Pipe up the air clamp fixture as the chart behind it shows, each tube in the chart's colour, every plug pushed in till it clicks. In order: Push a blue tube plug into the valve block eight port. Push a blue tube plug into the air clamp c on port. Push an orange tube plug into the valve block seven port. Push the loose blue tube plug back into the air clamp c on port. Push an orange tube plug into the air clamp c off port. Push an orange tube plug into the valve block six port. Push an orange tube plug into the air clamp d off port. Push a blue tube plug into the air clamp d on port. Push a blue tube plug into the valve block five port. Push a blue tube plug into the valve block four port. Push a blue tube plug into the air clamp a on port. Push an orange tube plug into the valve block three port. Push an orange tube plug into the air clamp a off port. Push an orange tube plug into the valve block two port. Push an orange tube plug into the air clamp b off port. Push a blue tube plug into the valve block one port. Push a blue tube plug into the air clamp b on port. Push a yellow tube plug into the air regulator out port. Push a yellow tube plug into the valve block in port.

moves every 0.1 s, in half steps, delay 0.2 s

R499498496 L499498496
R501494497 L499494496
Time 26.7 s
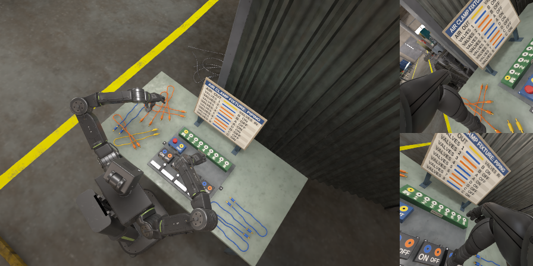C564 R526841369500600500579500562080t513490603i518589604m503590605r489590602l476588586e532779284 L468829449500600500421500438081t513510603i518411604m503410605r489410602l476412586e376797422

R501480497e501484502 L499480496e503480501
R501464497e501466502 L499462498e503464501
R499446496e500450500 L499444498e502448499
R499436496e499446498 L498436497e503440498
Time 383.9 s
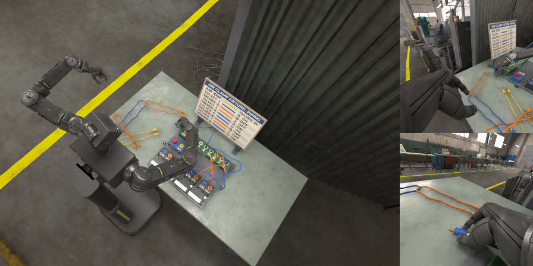C564 R499908461445583507513500599003t514527604i513549605m506537552r491536547l481535543e516842367 L383832487535582454420500440014t512479604i513442605m505464562r491466555l482467550e309808432

R462456494500496494500
R439424492500492492500
R423396485498490487500t502517494i503485494e548392507
R424374478499484480500t503520493i504482492e546368516
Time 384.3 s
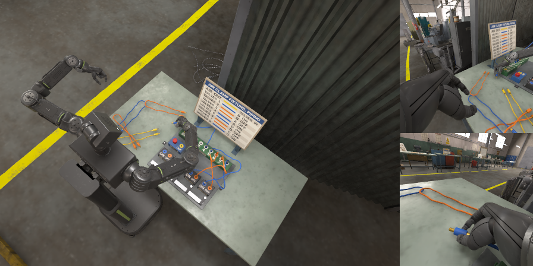C564 R496904461447584507512500599003t514527604i513549605m506537552r491536547l481535543e517839366 L383832487535582454420500440014t512479604i513442605m505464562r491466555l482467550e309808432

R436360469499480475500t503522491i504479490e540356510
R452352463499476469500t503525490i505477489e531362499
R464346460499472466500t502527488i505475487e521370495
R472344457499472463500t503528487i506474486
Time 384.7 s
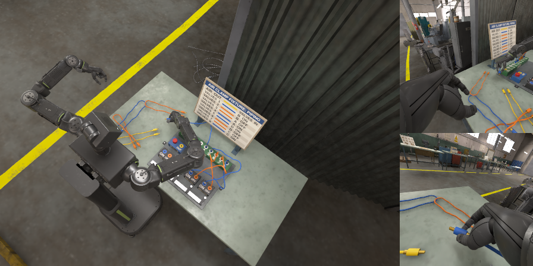C564 R486887459455589503505499600003t515527604i513549605m506537552r491536547l481535543e525820367 L383832488535582454420500440014t512479604i513442605m505464562r491466555l482467550e309808432

R475346457502470463500
R479360461503474465500
R481378465503476470500
R485404472504480476500e494432489
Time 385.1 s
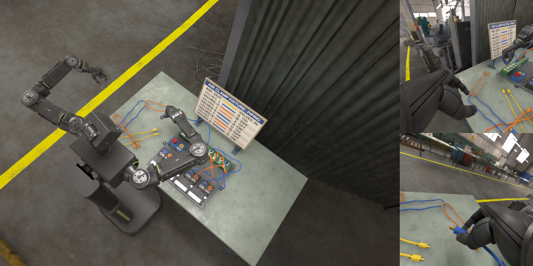C564 R480859451476597498487499599002t516528604i513549605m506537552r491536547l481535543e528799365 L383832487535582454420500440014t512479604i513442605m505464562r491466555l482467550e309808432

R490426479502486483500
R494454486501492490500
Rt500524489i505476488
Rt498516494i503484493m500501500
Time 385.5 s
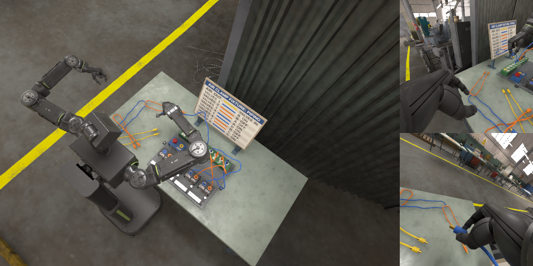C564 R478844447489599499477499597002t517528604i513549605m506537552r491536547l481535543e528787363 L383832487535582454420500440014t512479604i513442605m505464562r491466555l482467550e309808432

Rt498512496i502487495
hold
hold
B497500500
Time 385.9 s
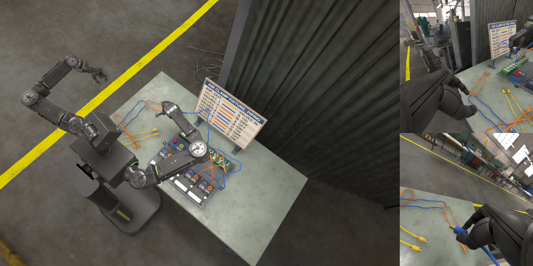C564 R478842447490600498476499597003t516528604i513549605m506538552r491536547l481535543e528785362 L383832487535582454420500440014t512479604i513442605m505464562r491466555l482467550e309808432

B487500500
B471500500
B457500500
B450499500
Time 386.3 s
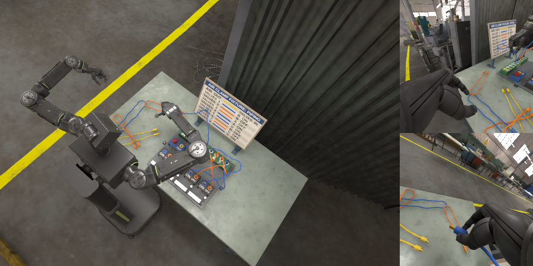C564 R477843446490599498476500597004t515528604i513549605m506538552r491536547l481535543e526785360 L382833487534582454420499440014t512479604i513442605m505464562r491466555l482467550e308808430

B451499500
B460500500
B476500500
hold
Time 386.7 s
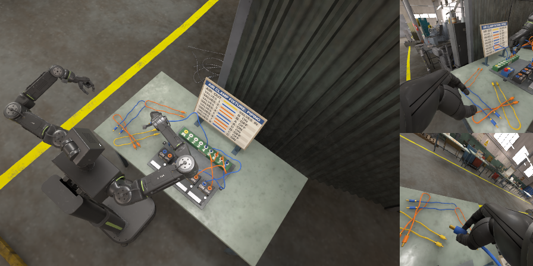C564 R462841426491600499476499597004t515528604i513549605m506538552r491536547l481535543e515785344 L366831466535582455420501439014t512479604i513442605m505464562r491466555l482467550e296808414

hold
hold
hold
hold
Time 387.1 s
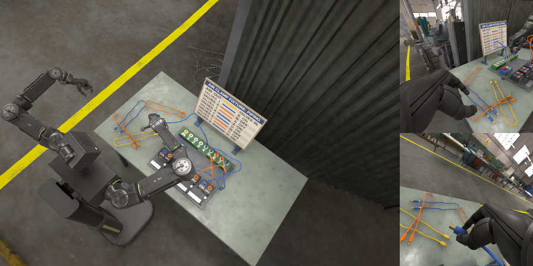C564 R462843426490599498476500597004t515528604i513549605m506538552r491536547l481535543e511786340 L366833466534582454420499440014t512479604i513442605m505464562r491466555l482467550e293808410

hold
hold
hold
L504500501
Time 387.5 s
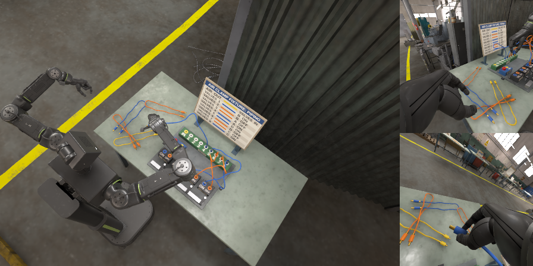C564 R461842424491600499476499597004t515528604i513549605m506538552r491536547l481535543e511785340 L365832465535582454420500439014t512479604i513442605m505464562r491466555l482467550e292808409

hold
hold
hold
hold
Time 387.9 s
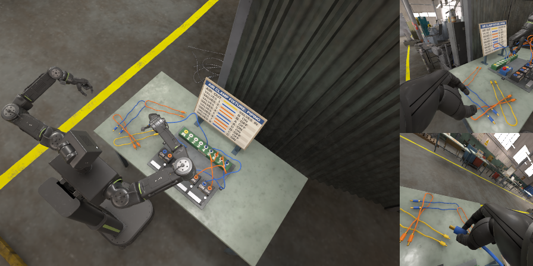C564 R461842425490600498476499597004t515528604i513549605m506538552r491536547l481535543e511786340 L366832466535582454420500440014t512479604i513442605m505464562r491466555l482467550e292808410

hold
hold
hold
hold
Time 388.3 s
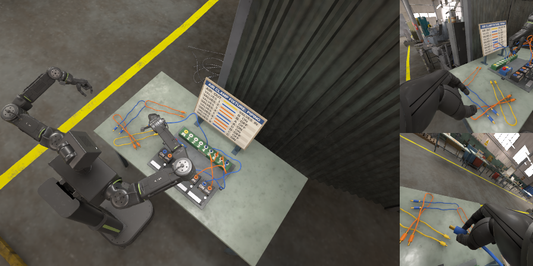C564 R461842425490600498476499597004t515528604i513549605m506538552r491536547l481535543e511786340 L366832465535582454420500440014t512479604i513442605m505464562r491466555l482467550e292808410

hold
hold
hold
hold
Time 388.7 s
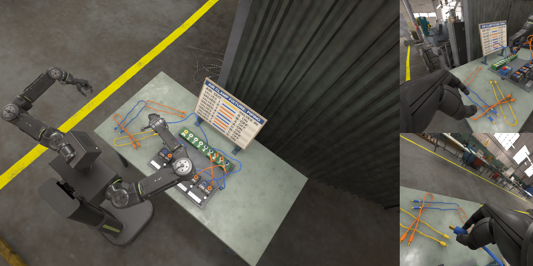C564 R461842425490600498476499597004t515528604i513549605m506538552r491536547l481535543e511785340 L366832465535582454420500440014t512479604i513442605m505464562r491466555l482467550e292808410

hold
hold
hold
hold
hold
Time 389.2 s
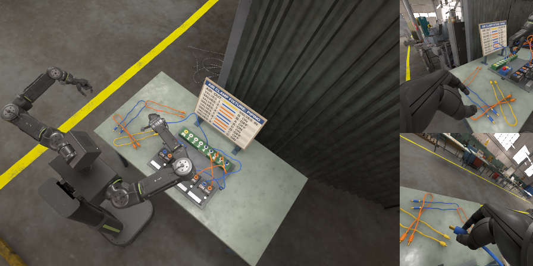C564 R461842425490600498476499597004t515527604i513549605m506538552r491536547l481535543e511786340 L366832465535582454420500440014t512479604i513442605m505464562r491466555l482467550e292808410

hold
hold
hold
hold
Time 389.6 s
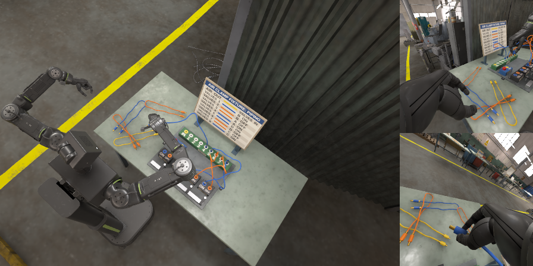C564 R461842425490600498476499597004t515527604i513549605m506538552r491536547l481535543e511786340 L366832465535582454420500440014t512479604i513442605m505464562r491466555l482467550e292808410

hold
hold
hold
hold
hold
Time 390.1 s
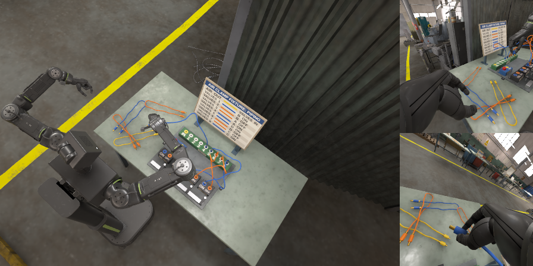C564 R461842425490600498476499597004t515528604i513549605m506538552r491536547l481535543e511786340 L366832465535582454420500440014t512479604i513442605m505464562r491466555l482467550e292808410

hold
hold
R505490472500492497500
R511480445500484494500t499517494i503482493
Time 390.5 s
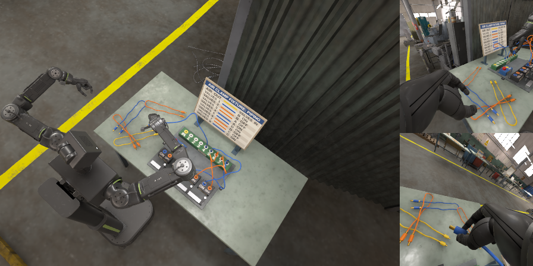C564 R461842425490600498476499597004t515528604i513549605m506538552r491536547l481535543e511786340 L366832465535582454420500440014t512479604i513442605m505464562r491466555l482467550e292808410

R520468409500472489500t500518493i504481492
R528460380501464484500t501522491i505477489
R530470366504454479500t502526489i505474487
R529490368508450474500t502529486i506471484e524506382
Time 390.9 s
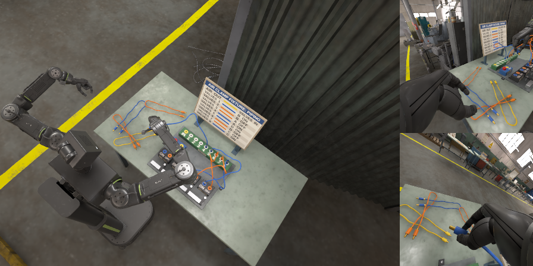C564 R463840418493600498469500595003t514528604i513549605m506538552r491536547l481535543e513785334 L366832465535582454420500440014t512479604i513442605m505464562r491466555l482467550e292808410

R527522390515448470500t503532483i507468480
R522552416522450468500t504535480i508465477
R518582443529454467500t504536478i508464475
R516602460533456468500t504536479
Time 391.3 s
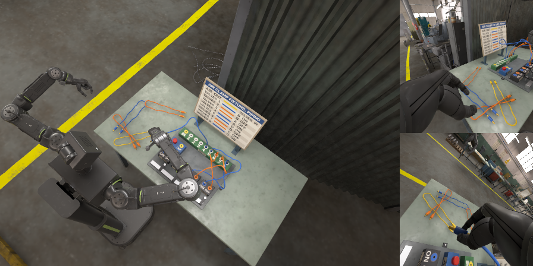C564 R468838398507600503446501584002t514528604i513549605m506538552r491536547l481535543e518786315 L366832465535582454420500440014t512479604i513442605m505464562r491466555l482467550e292808410

R515614473539460471500t503529485i507469482
R514620480542464471500t501522491i505475488r500500499
R511622488547470470500t502526488i506472485
R510620498552478469500t502530485i507469482
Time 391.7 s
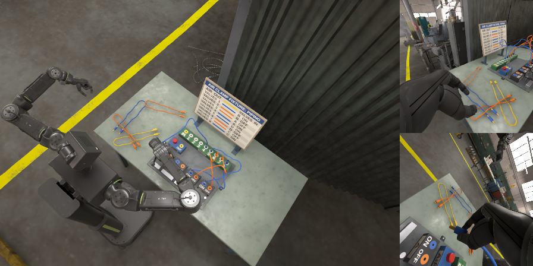C564 R472853391522594524426500568002t515529604i513549605m506538552r491536547l481535543e519796304 L366832465535582454420500440014t512479604i513442605m505464562r491466555l482467550e292808410

R512618511553488467500t503533482i508466479
R513614524551496466500t504536479i509464475
R518602536542500468500
R524586545529500472500
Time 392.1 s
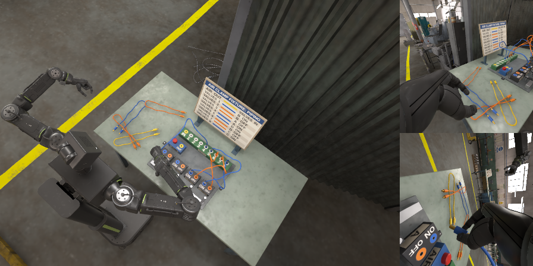C564 R474872392532579552417497556002t515529604i513549605m506538552r491536546l481535542e519813299 L366832465535582454420500440014t512479604i513442605m505464562r491466555l482467550e292808410

R528560546512500478500
R528538543500498483500
R521518531
hold
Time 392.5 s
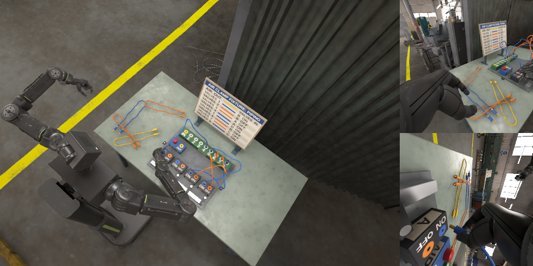C564 R478887399543562566416500555002t516529604i513549605m506538552r491536546l481535542e514830300 L366832465535582454420500440014t512479604i513442605m505464562r491466555l482467550e292808410

hold
Rt501529485i507469482
Rt499522491i505476488m500500499
Rt498517494i504481492
